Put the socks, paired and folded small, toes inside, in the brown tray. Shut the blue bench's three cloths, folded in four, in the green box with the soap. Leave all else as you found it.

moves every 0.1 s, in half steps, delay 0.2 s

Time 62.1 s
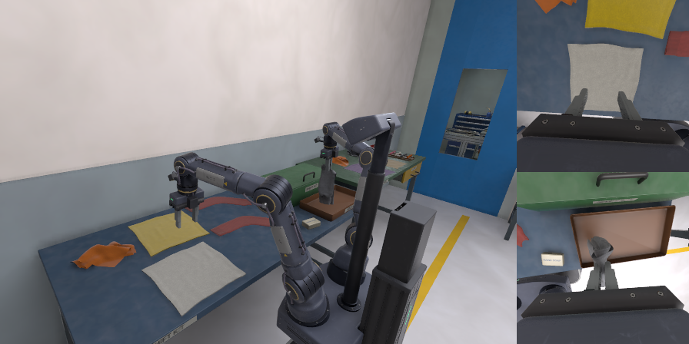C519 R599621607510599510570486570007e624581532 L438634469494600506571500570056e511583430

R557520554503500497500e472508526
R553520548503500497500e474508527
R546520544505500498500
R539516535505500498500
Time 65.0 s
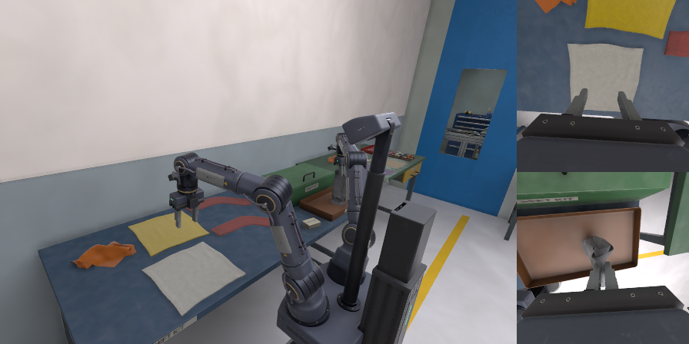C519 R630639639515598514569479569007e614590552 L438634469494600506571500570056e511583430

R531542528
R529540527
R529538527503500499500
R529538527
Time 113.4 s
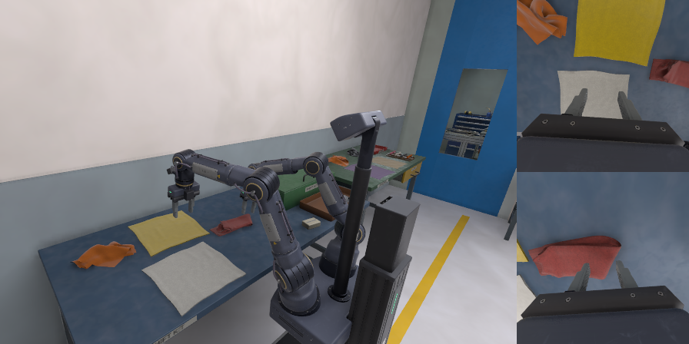C519 R492674567487599491579516559048e565591535 L429637492491599510571500571056e504584449

R506520502
R503516499
R503516499
R502516501
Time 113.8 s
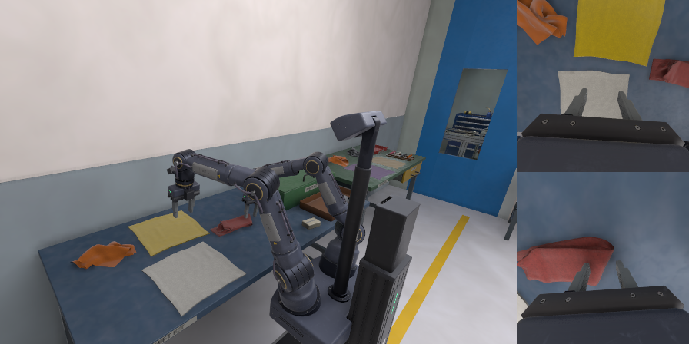C519 R495679569487599491579516559048e565592537 L429637492491599510571500571056e504584449

R502516501
hold
R503502499500500500495
R499502497499500502500
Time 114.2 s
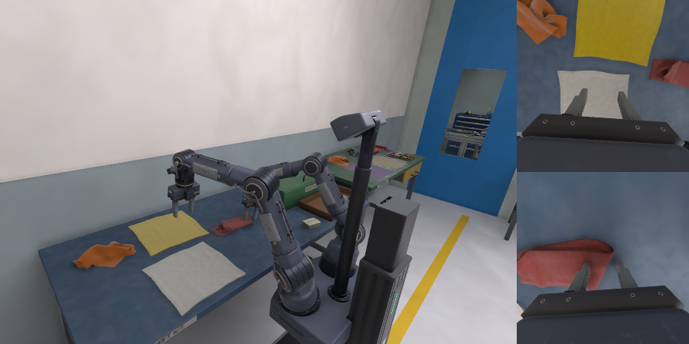C519 R495683569487599491579516559048e564592537 L429637492491599510571500571056e504584449

R497502497497500503489
R496502494
R497500497497500503494
R496500494498500506500
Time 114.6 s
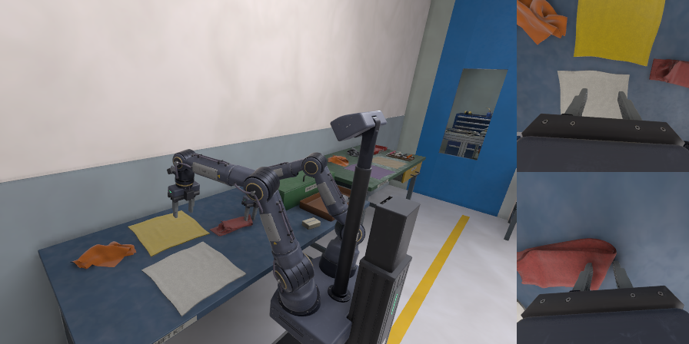C519 R494683568486598489579517559038e564592537 L429637492491599510571500571056e504584449

R497500497496500505495
R498500495496500505500
R497502497495500507495
R498502495
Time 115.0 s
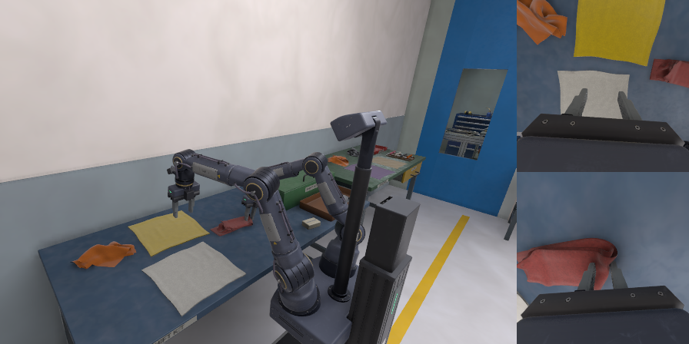C519 R493683568483598487578521559027e564592538 L429637492491599510571500571056e504584449

R499502496497500501494
R498502495
R498504495500500500495
R498504495
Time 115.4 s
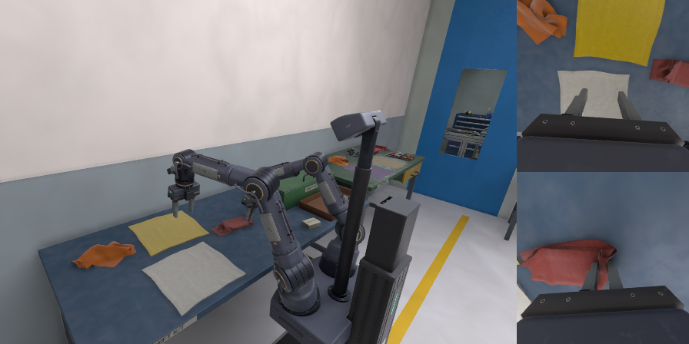C519 R492683567480597486577524558017e565592539 L429637492491599510571500571056e504584449

R498506495
hold
R501504498501500498494
R503504499501500498494
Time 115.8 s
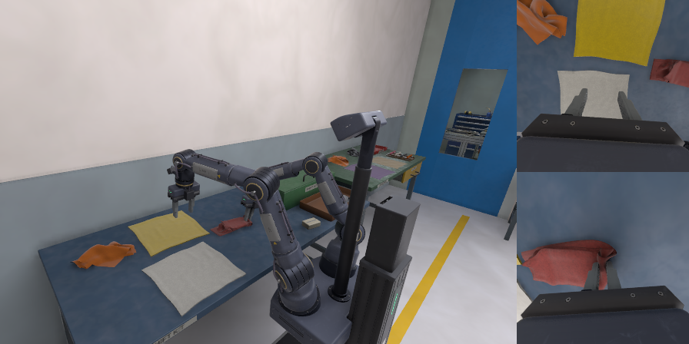C519 R491683566480597486577525558013e565592539 L429637492491599510571500570056e504584449

hold
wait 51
R498484493501500498500e494500487
R494462487501498496500
R489440483505498493500
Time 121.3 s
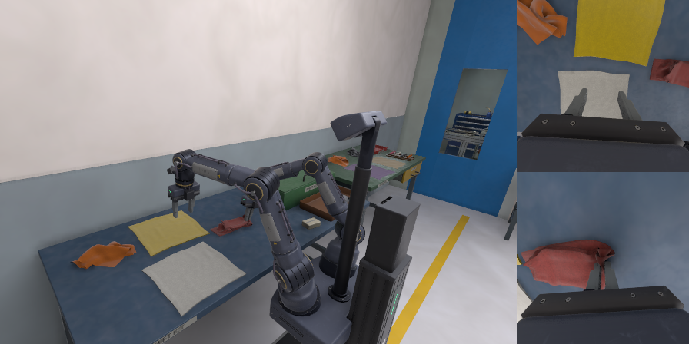C519 R491683566480597486577524558007e564592539 L429637492491599510571500571056e504584449

R490428486506498494500 L503498499
R490420486506496494500
R492418487506496494500
R496418488507496492500
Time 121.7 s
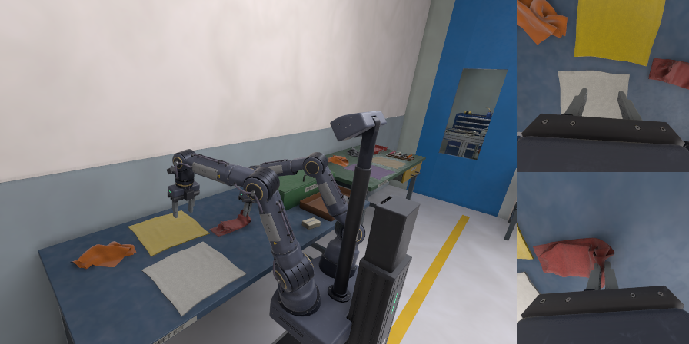C519 R489673563484598488578520560007e564591535 L429637492491599510571500571056e504584449

R501420492507494492500
R506424494505494493500
R511424493505494493500
R517426493506494494500
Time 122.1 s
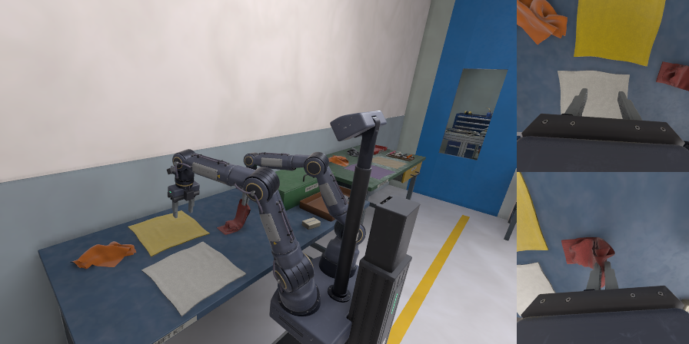C519 R488656561490599492576513563007e564591532 L429637492491599510571500571056e504584449

R524426492507492492500
R529424491507492492500
R533430490506492494500
R537440490504494495500
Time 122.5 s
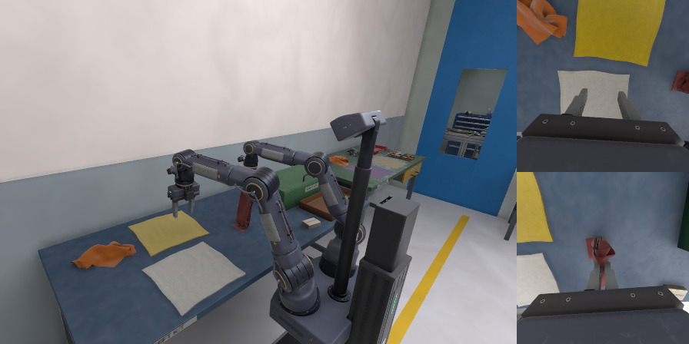C519 R491640560495600496574506567007e565590530 L429637492491599510571500571056e504584449

R541450491504496495500
R550462490504498495500e531482483
R563468490
R579472492501500498500
